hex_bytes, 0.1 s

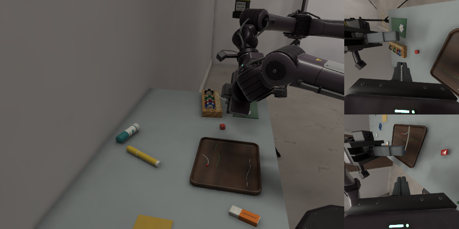R 246 329 786, 3 63 -78, -16 77 61, 1. L 169 332 767, -7 55 83, -17 81 -56, 4. Camera 462, 0 44 90, 100 0 0

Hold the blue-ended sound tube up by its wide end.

82F80F8327FA804817F4A800800800800800800F38
